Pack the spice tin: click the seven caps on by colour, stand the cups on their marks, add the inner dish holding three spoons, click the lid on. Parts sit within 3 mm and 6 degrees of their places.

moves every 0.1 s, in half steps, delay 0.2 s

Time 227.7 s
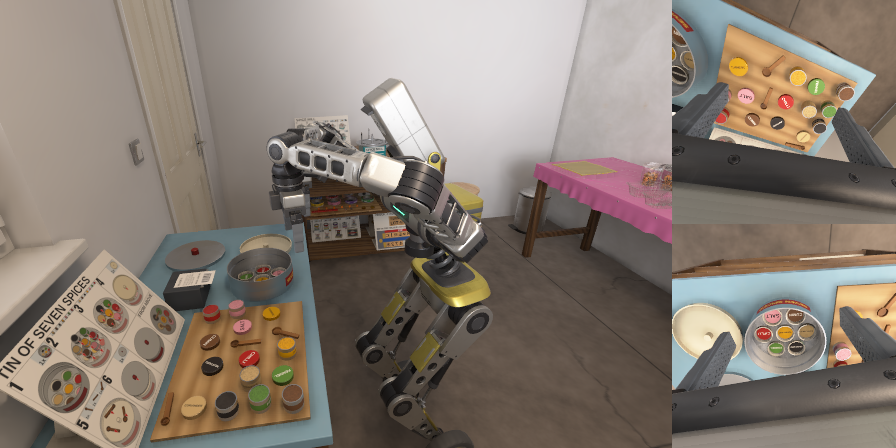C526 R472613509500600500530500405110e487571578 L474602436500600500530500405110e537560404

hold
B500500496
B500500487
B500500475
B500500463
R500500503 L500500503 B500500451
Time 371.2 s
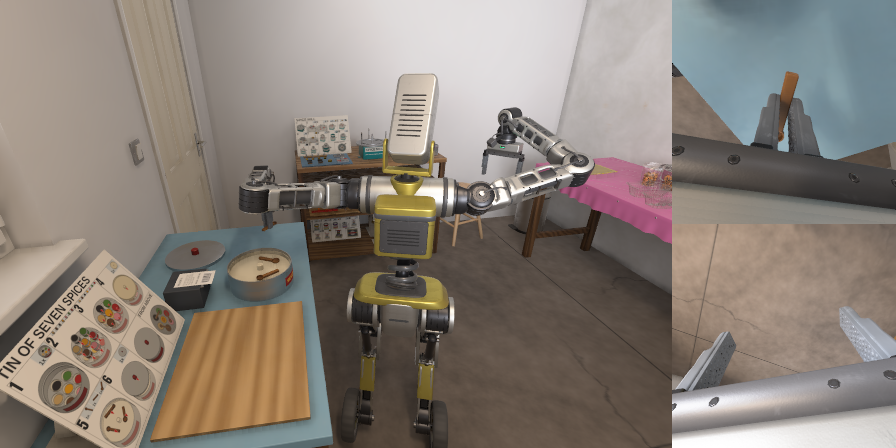C526 R654613569500600500428500569110e682589511 L431655563499600500415499552011e439596491

B504500513
B508500525
R500500503 L500500500 B511500537
B514500548
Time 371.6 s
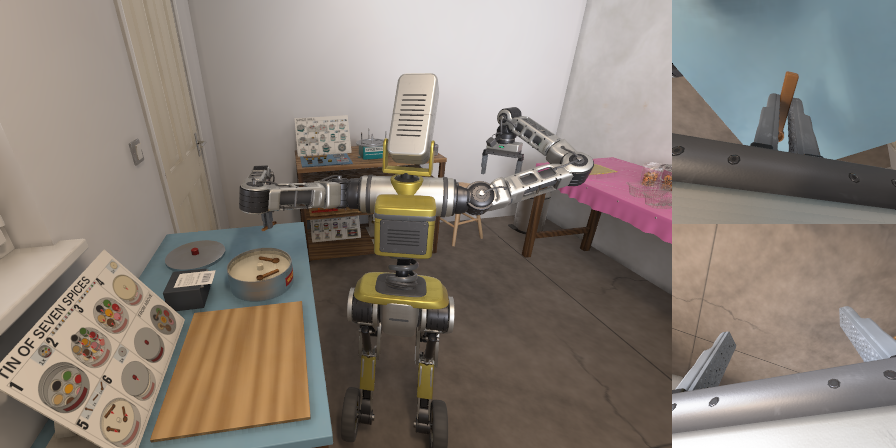C526 R652613574500600500426500567110e682589516 L429655561499600500413499549011e440596490

B517501557
R498500501 L499502498 B520501564
B522501570
R498500501500498500500 B523502574
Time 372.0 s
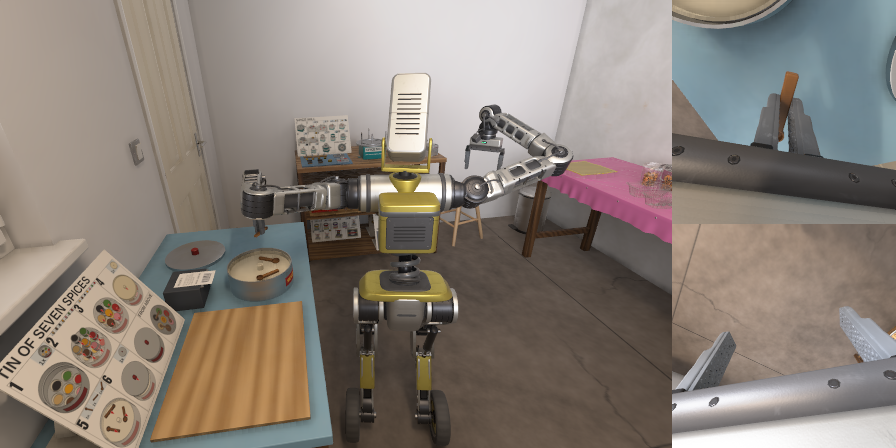C526 R642613594500600500417500555110e681589537 L424655549499600500407499537011e444596481

B523502575
L500500500 B522502575
B522501572
B521501568
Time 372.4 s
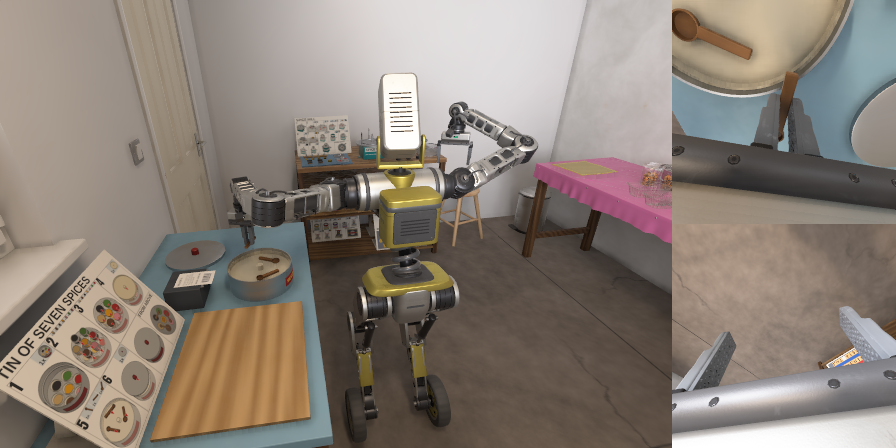C526 R620613622500600500406500534110e672589574 L418655528499600500401499515011e453596467

B518501561
R502500499 B516501553
L500500500 B513501543
B510500532
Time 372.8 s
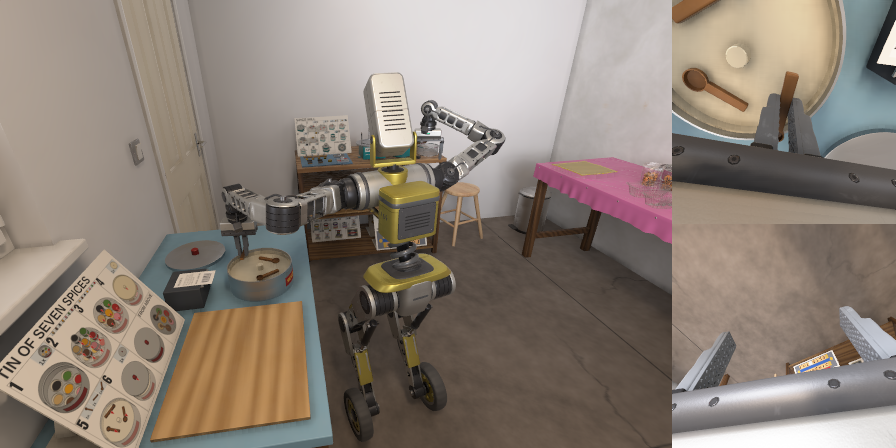C526 R595613643500600500401500513110e652589612 L418655508499600500400499493011e467596455

B506500520
L500500500
R502500499500502500500 L498500501
hold
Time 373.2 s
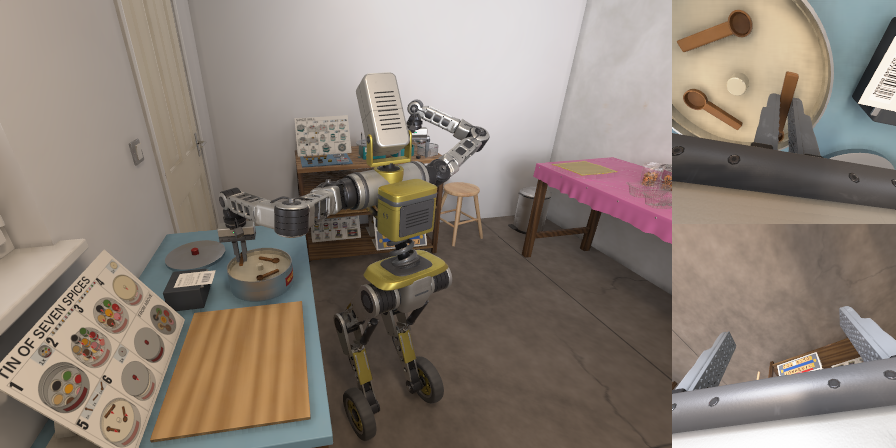C526 R586613649500600500400500506110e646589622 L419655502499600500401499486011e471596452

hold
hold
L502514499500498500500
L502530496
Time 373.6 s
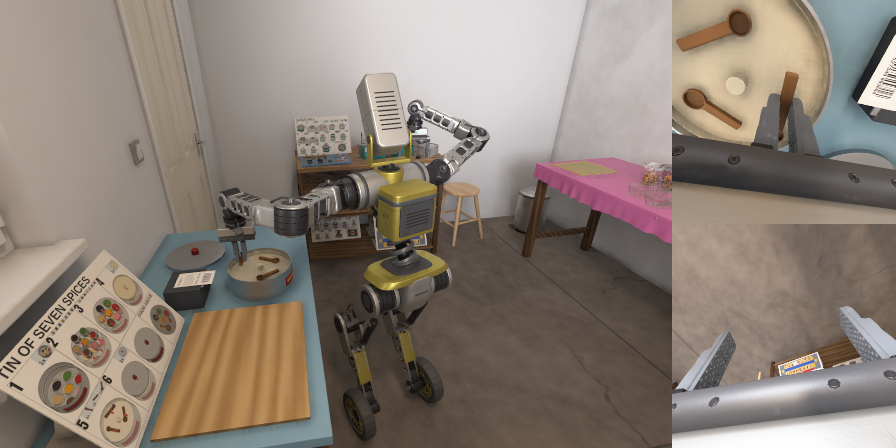C526 R587613649500600500400500507110e646589621 L419655502499600500401499486011e471596452

L502538496500498500500
L500538497
L500530500
L500518500
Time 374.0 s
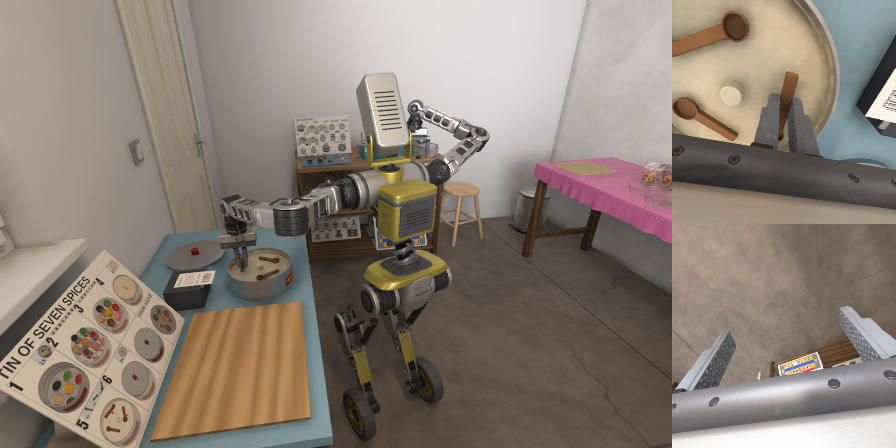C526 R587613649500600500400500507110e646589621 L419663501500600500401500485011e471596452

L500508500
hold
hold
L500500500500500500519
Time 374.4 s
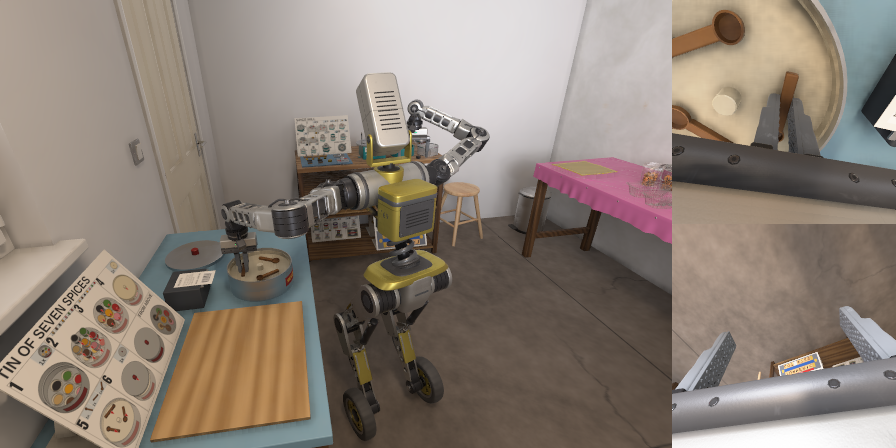C526 R587613649500600500400500507110e646589621 L419665501500600500401500485011e470597452

hold
hold
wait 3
L500472500e504500499
L497446503e504498499
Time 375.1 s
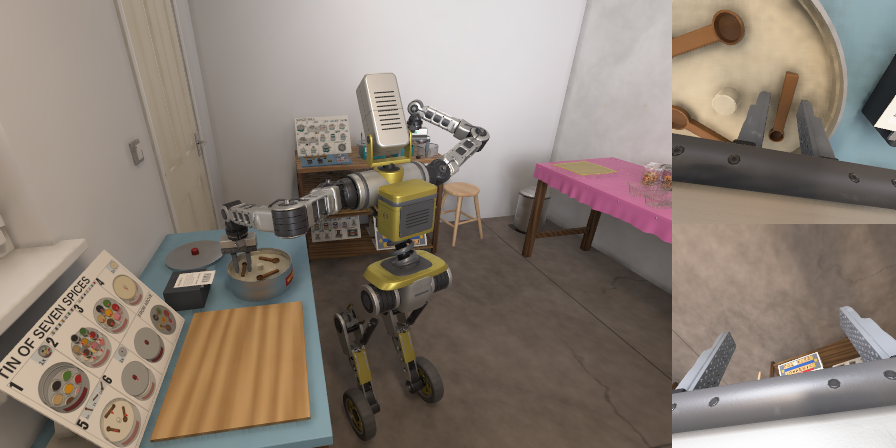C526 R587613649500600500400500507110e646589621 L419665501500600500401500485030e470597452

L477444519502508499500e473494512
L451456538500516497500e438498526
L433480554499520498500e416504540
L427500562500524500500e411514546
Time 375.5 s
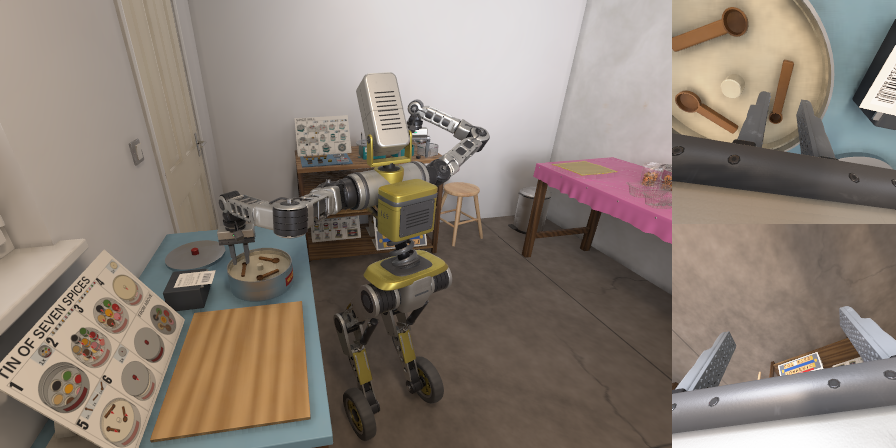C526 R587613649500600500400500507110e646589621 L417656503500600500401500487030e469596453

L423510564500528500500e415520551
L423510564501530502520
L423510564500532503500
L422510563500532503500
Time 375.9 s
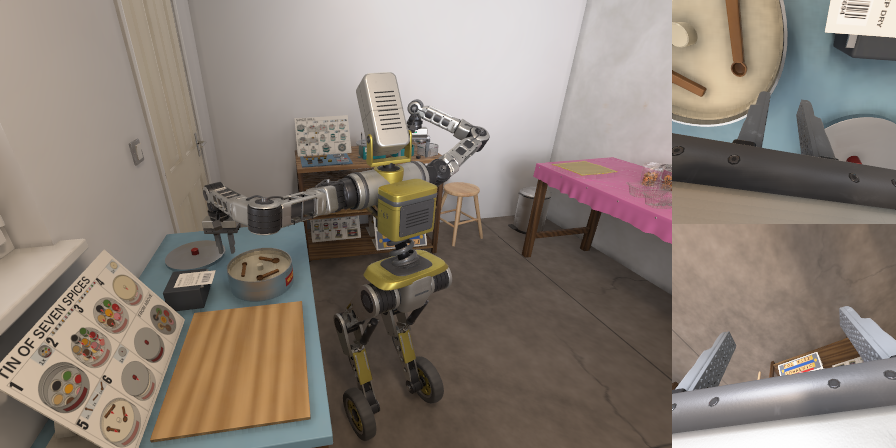C526 R586613649500600500400500507110e646589621 L399655518501600500400501508030e445600466

L422512563500532500500
L422510563500532500500
L422510563500532503500
L422510563500530503500
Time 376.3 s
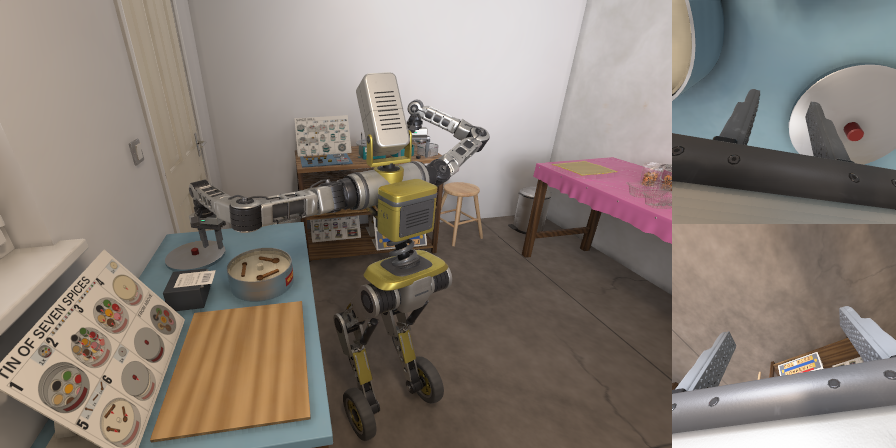C526 R587613649500600500400500507110e646589621 L384657530501600500404501529050e434604478

L421510561500526503500
L422510560500522503500
L436508551500516503500
L451506538500512503500
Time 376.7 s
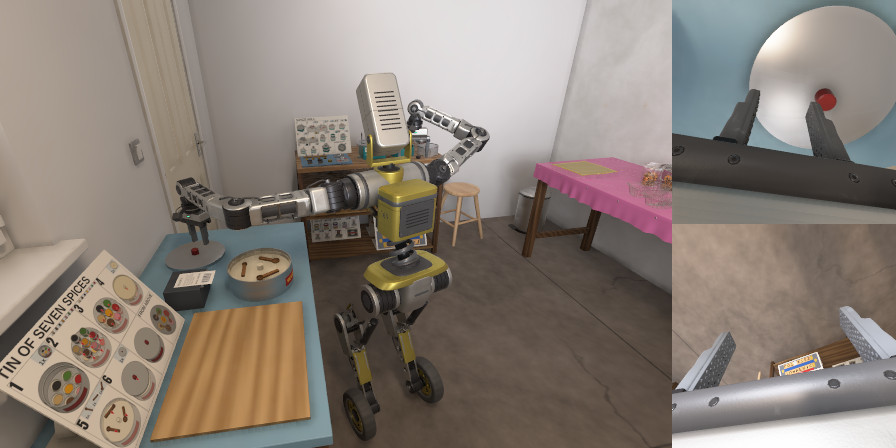C526 R586613649500600500400500507110e646589621 L365659545501600500414501551050e421613506

L471502519
hold
L496498498
hold
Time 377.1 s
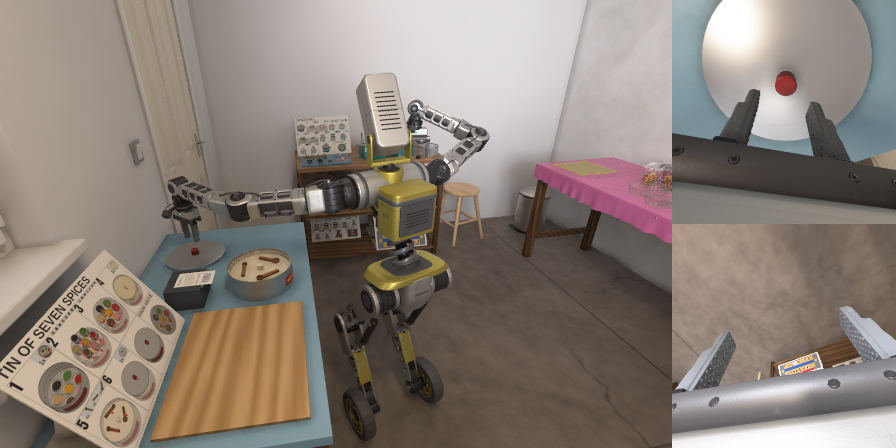C526 R587613649500600500400500507110e646589621 L357661553501600500418501557050e420613519

L498502501
L499520498
L499542498
L499560498498500501500
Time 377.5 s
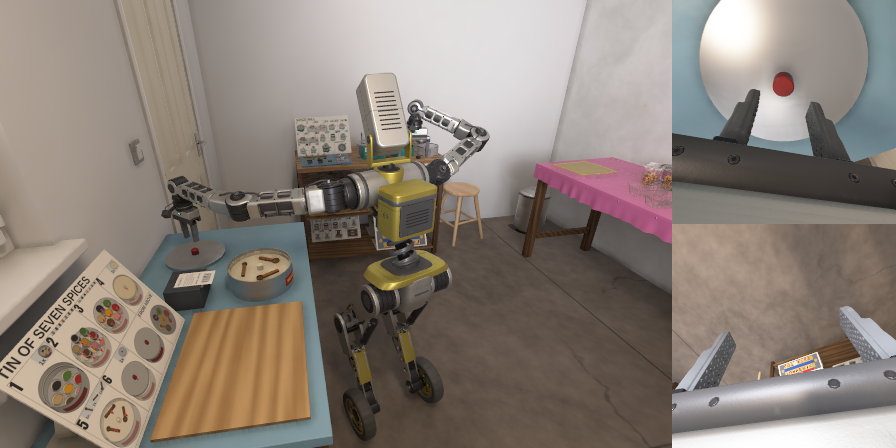C526 R587613649500600500400500507110e646589621 L357661553500600500418500557050e420614519

L500566500
L500550500
L500528500
L500512500
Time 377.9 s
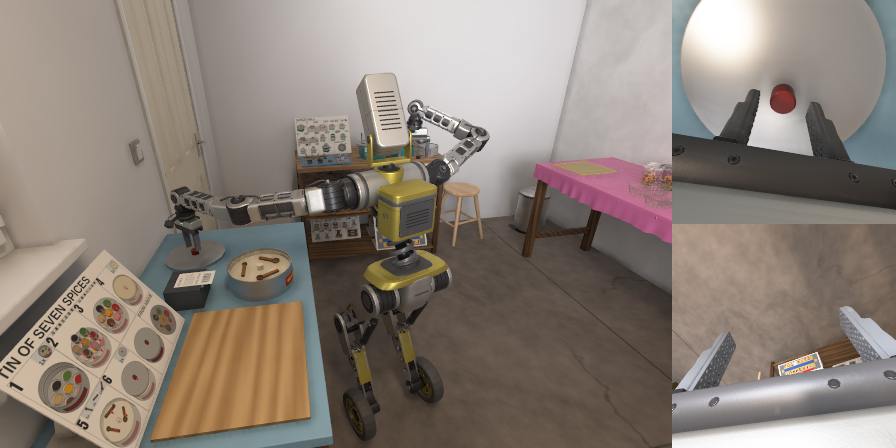C526 R586613649500600500400500507110e646589621 L357674552500600499418500557050e420618519

hold
hold
L500498500500500500460
L500498500500500500460
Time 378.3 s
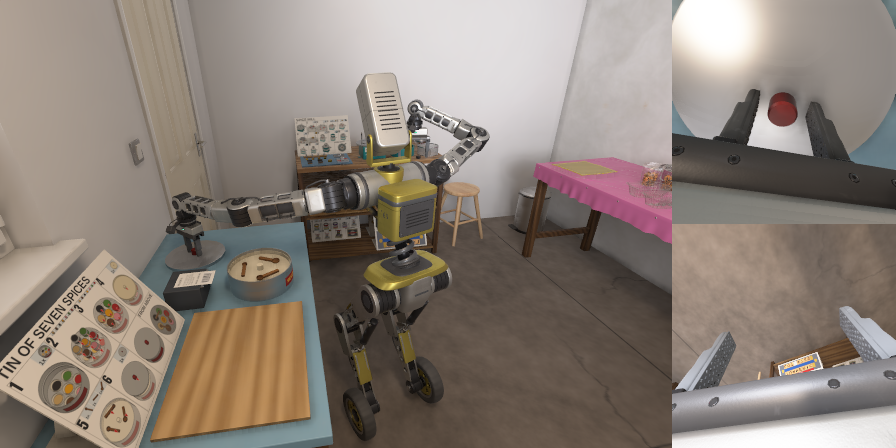C526 R587613649500600500400500507110e646589621 L357676552500600499418500557050e420619519

L500500500500500500471
hold
hold
hold
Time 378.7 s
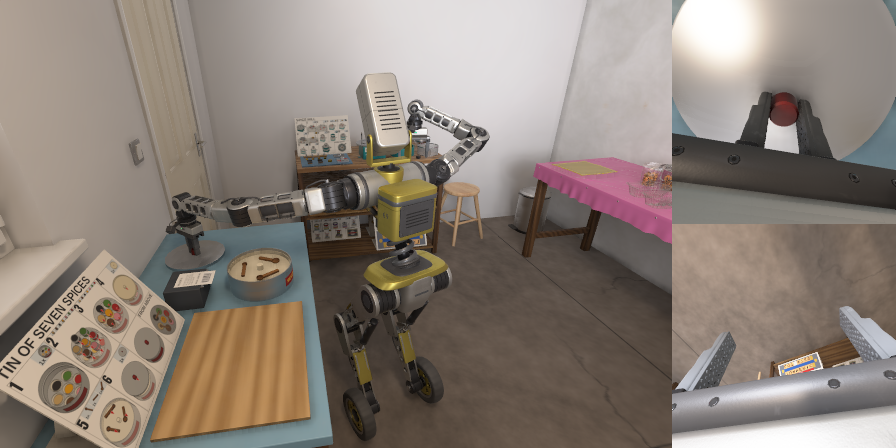C526 R587613649500600500400500507110e646589621 L357676552500600499418500557027e420619519

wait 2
L510470494
L524442485
L544426471
L560424463
L571428454
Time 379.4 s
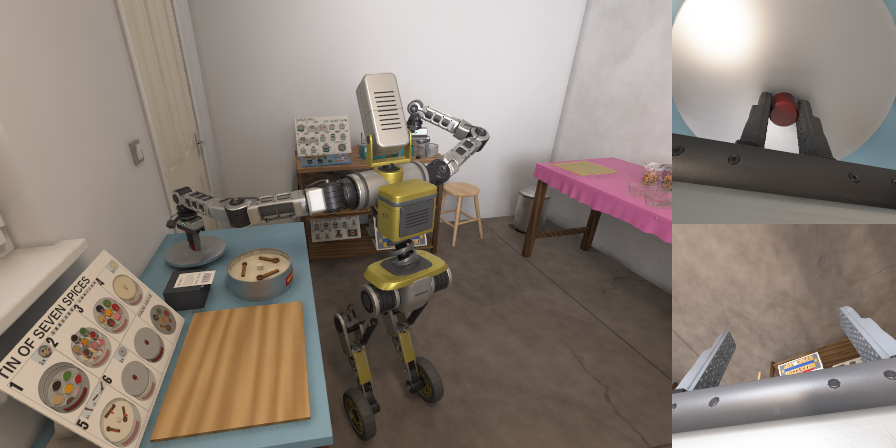C526 R586613649500600500400500507110e646589621 L362666549499600499418500557027e421615508

L577438451
L582454449
L590468445e549466409
L593478443e559472411
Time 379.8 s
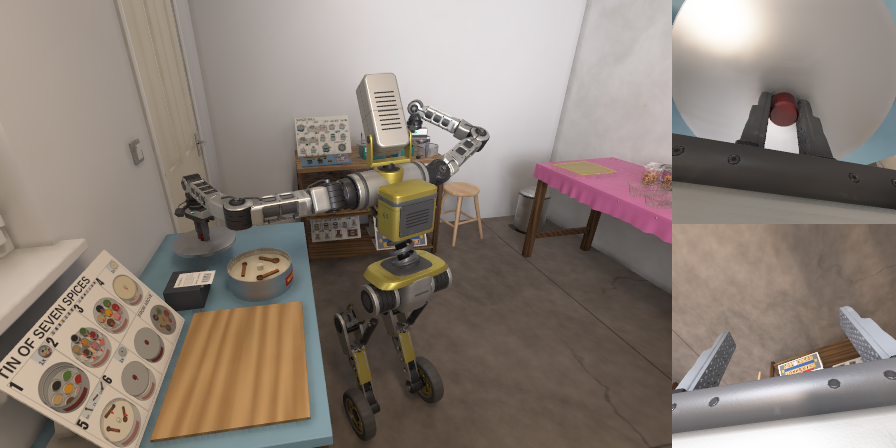C526 R586613649500600500400500507110e646589621 L376654540499600499418499557027e426609492

L593486443e565476416
L593492443
L593496443
L592502441
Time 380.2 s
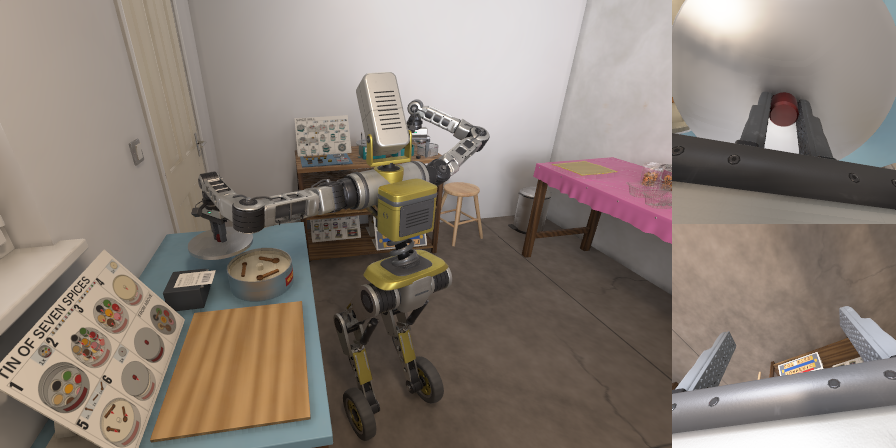C526 R586613649500600500400500507110e646589621 L399650526499600499418500557027e442600469

L592504441e589488441
L593506443e596496446
L589508444e601500452
L575508453e591504462
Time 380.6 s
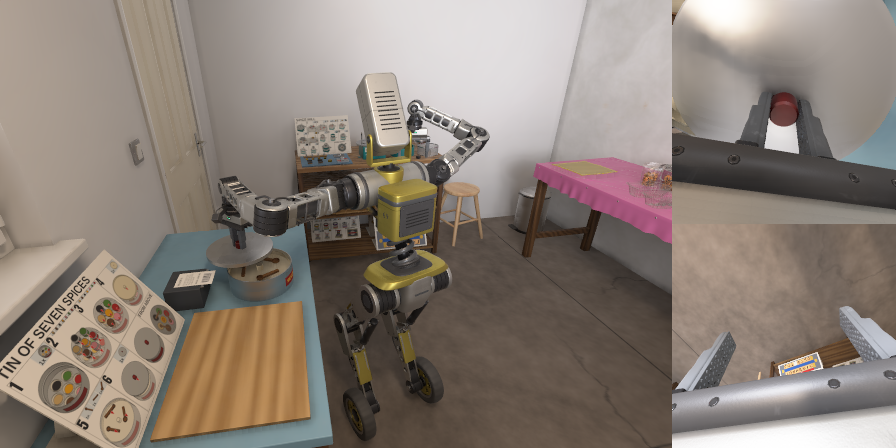C526 R587614649500600500400500507110e646589621 L417651515499600499418500557027e457598458

L558506464
L533502480
hold
hold
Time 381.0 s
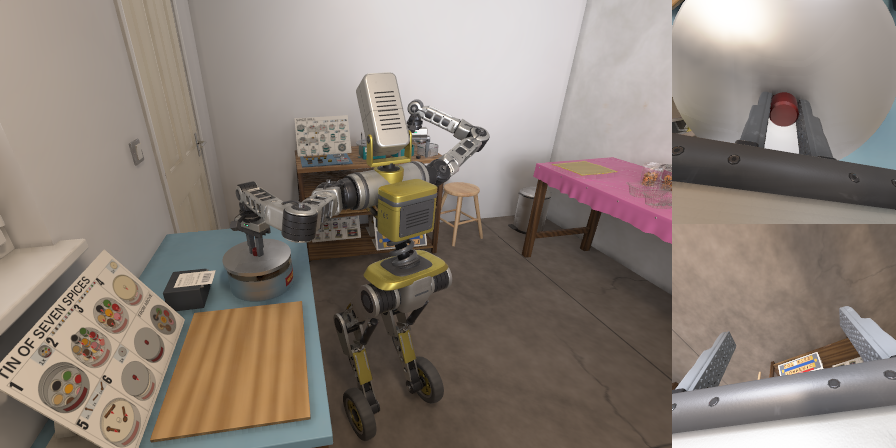C526 R587613649500600500400500507110e646589621 L432652506499600500418500557027e476598450

hold
L499516496
L499534496502500499500
L499534498
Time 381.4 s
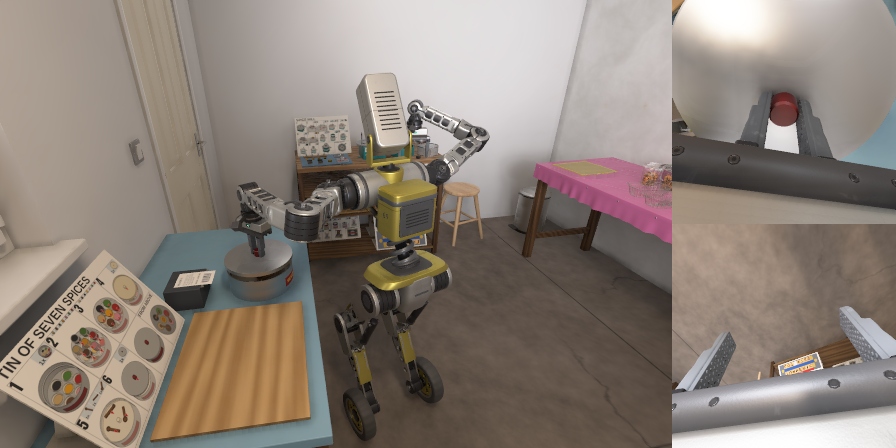C526 R587613649500600500400500507110e646589621 L432654505500600499418500557027e478598450

L500522500
L500510500
L500502500
hold
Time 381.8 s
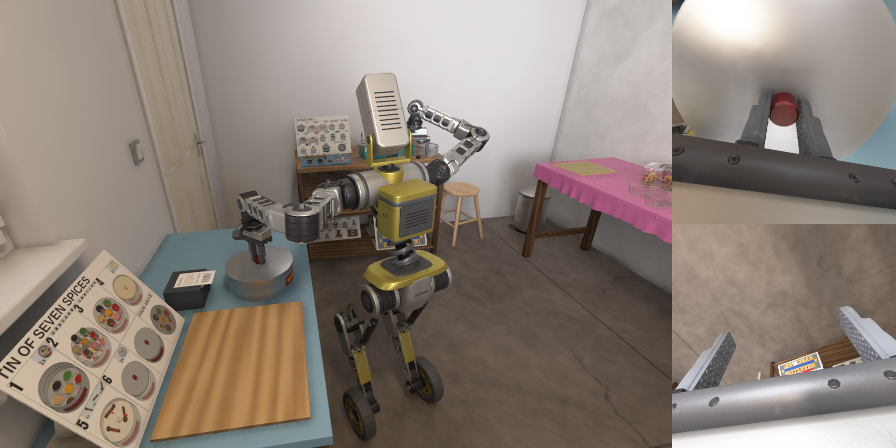C526 R586613649500600500400500507110e646589621 L432659505501600500418500557027e478599450

hold
L500508500
L500516500
L500524500
L500532500
hold
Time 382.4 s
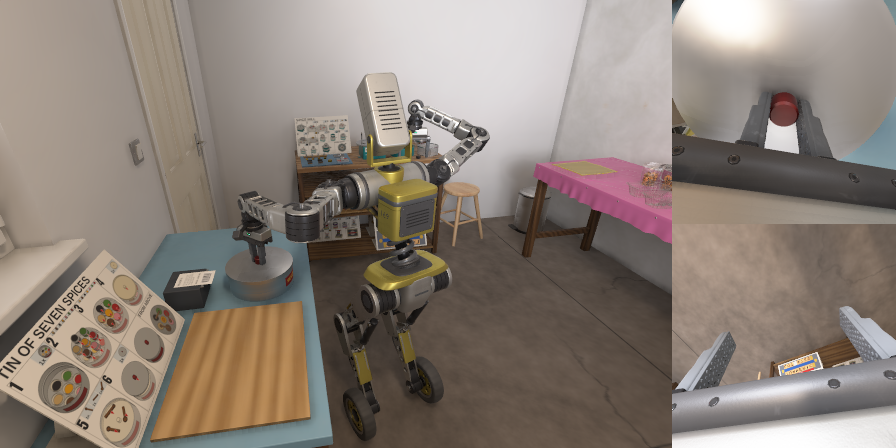C526 R587613649500600500400500507110e646589621 L432660505500600500418500557027e478599450

L499530498
hold
hold
L499510498e503508497
L499492498e503508497
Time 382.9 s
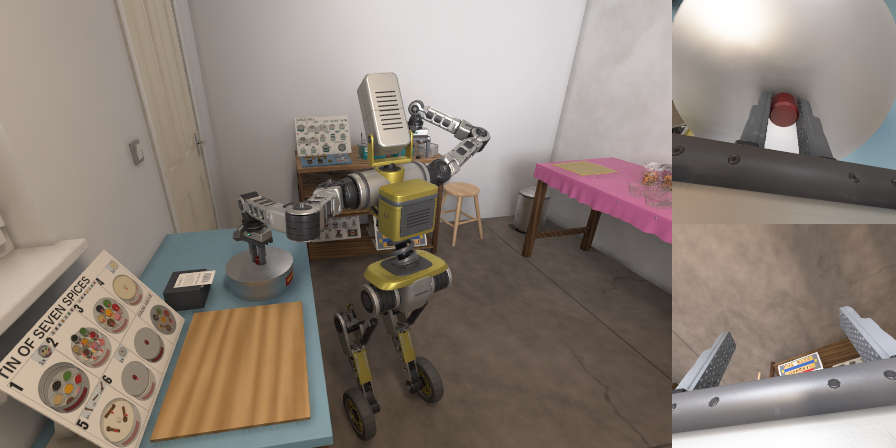C526 R587614649500600500400500507110e646589621 L432660505500600500418500557027e478599450

L499488498e502502499
L500488500
hold
hold
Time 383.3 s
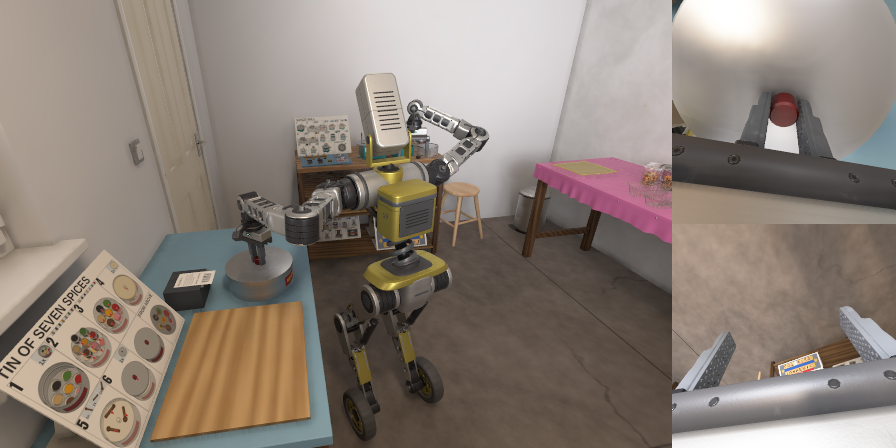C526 R586613648500600500400500507110e646589621 L432660504501600500418500557027e478600450

hold
L500496500
L501500502
L501500502
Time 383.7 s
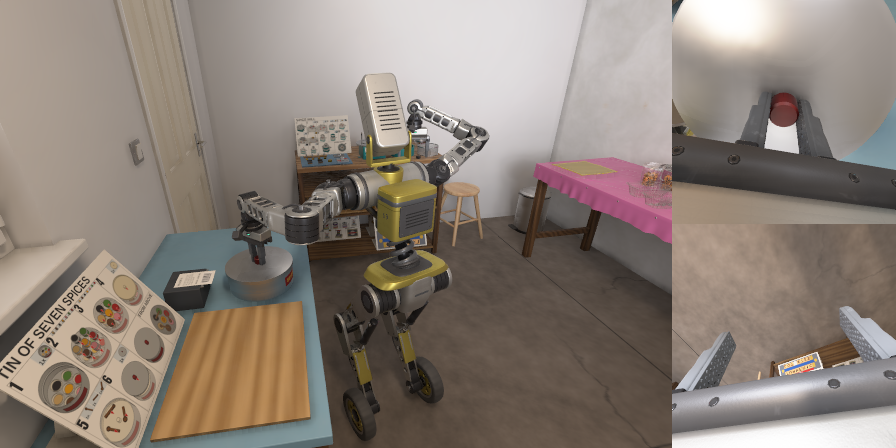C526 R586613649500600500400500507110e646589621 L432660505501600500418500557027e478600450

hold
hold
L500500500500500500533
hold
hold
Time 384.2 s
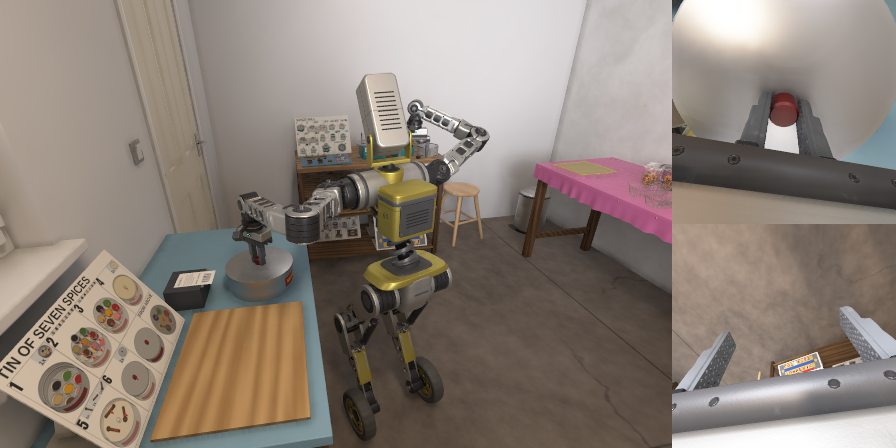C526 R586613649500600500400500507110e646589621 L432660505500600500418500557027e478600450

hold
hold
hold
L506484516
L513468534
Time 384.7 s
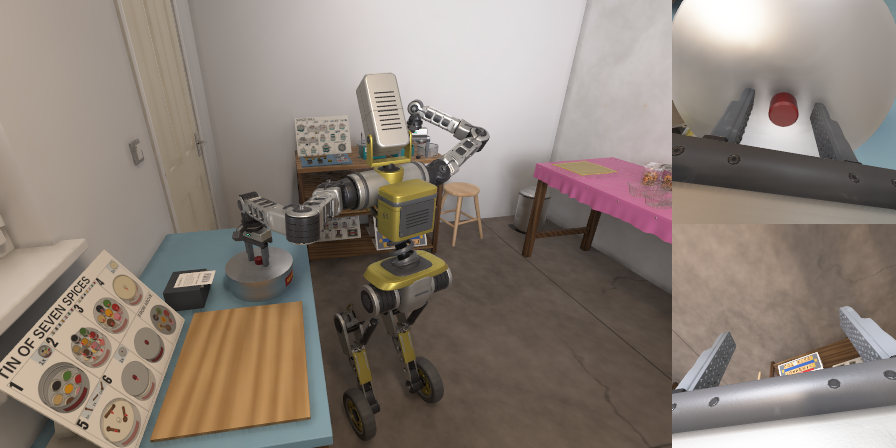C526 R587613649500600500400500507110e646589621 L432660505500600500418500557060e478600450

L518454550
L520444559
L523440562e443492522
L523440562e437498524
